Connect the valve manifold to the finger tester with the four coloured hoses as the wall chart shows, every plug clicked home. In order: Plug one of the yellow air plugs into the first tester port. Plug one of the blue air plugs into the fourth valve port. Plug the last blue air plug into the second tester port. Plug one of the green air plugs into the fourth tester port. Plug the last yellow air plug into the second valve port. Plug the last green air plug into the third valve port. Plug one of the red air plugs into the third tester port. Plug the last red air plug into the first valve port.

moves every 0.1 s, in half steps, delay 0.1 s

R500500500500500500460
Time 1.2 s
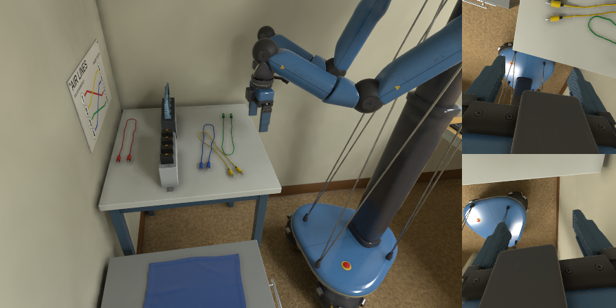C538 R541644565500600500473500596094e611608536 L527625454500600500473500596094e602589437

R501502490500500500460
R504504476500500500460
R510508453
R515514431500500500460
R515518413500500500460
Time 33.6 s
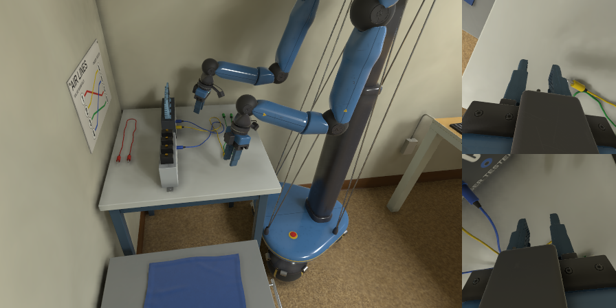C538 R467672555473596509532500595032e560627568 L505673459479597486446500584034e597630466

R547500512500562498500
R547498512500564498500
R547498510500562500500
R547498510500562500500
R548500509498562498500
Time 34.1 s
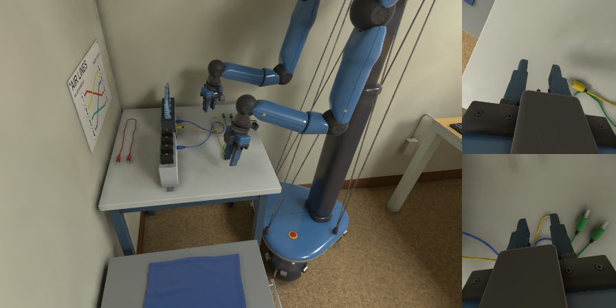C538 R480672558484596522580500560032e565628568 L505673459479597486446500584034e597630466

R550502509498562498500
R550510509500556498500
R550518509500546500500
R542522509500532500500
R529518505500518500500
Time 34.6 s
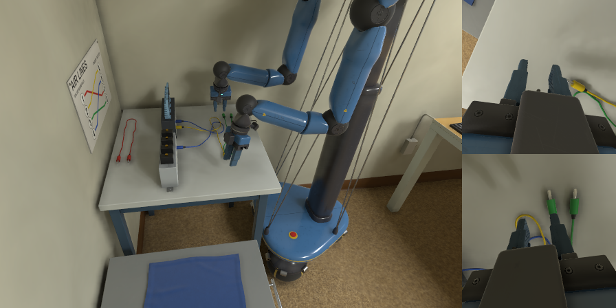C538 R494674560497597526599500511032e571629569 L505673459479597486446500584034e597630466

R513510502
R502502502500502500500
R500500500
hold
R500500500500498500489
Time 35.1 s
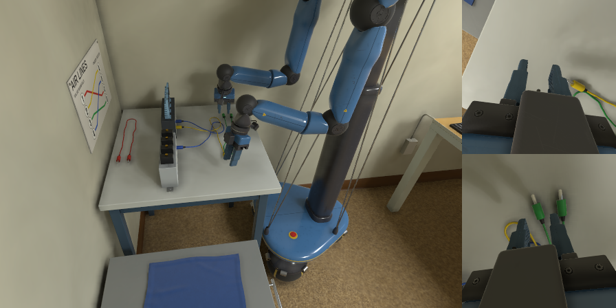C538 R498677561499597526600500502032e574630570 L505673459479597486446500584034e597630466

R500508502500492498500
R501520504500486498500
R501532506500480500500
R501536508498478500500
R501526506498486500500
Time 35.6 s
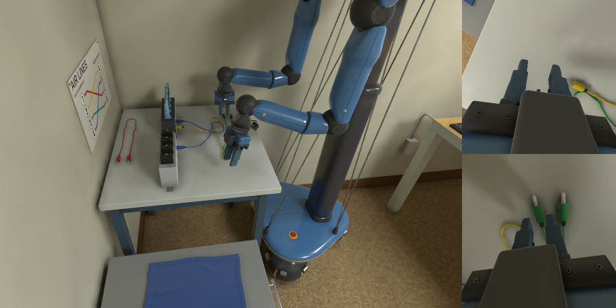C538 R498680562498597526600499509021e575630571 L505673459479597486446500584034e597630466

R501514504500494500500
R500506502
hold
hold
R500498500500500500478
hold
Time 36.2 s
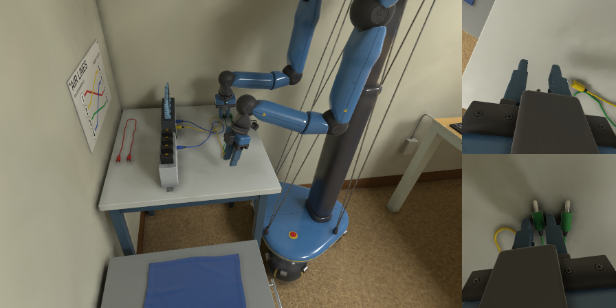C538 R498685563496597525598499519021e577630571 L505673459479597486446500584034e597630466

hold
R500500498
hold
R500500500
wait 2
R500488500500496500500 L499500506500492500500
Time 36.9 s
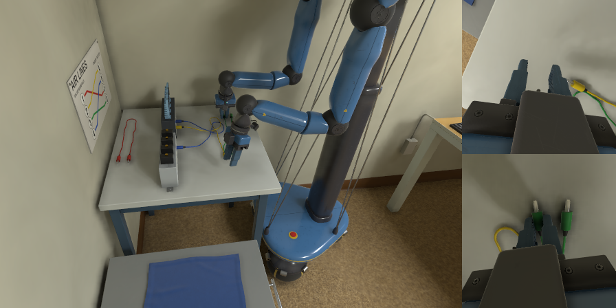C538 R498685563496597525598499519013e577630571 L505673459479597486446500584034e597630466

R498474500500492500500 L498500513500480500500
R490460500500482500500 L494498523498464500500
R478452502500470500500 L494498532500450500500
R462456503500458500500 L493498538500442500500
R448466503500448500500 L491498540500438500500
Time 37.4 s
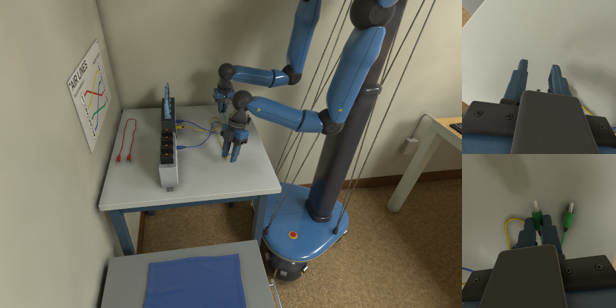C538 R494676563491597524593500536013e576630571 L504673464484597480422500563034e593630467

R440472503500444500500 L491500540500438500500
R437478501500442500500 L493500542500438500500
R435486502500440502500 L493500542500438500500
R435492502500440502500 L492502544500440500500
R435496502500442502500 L492508546500446500500
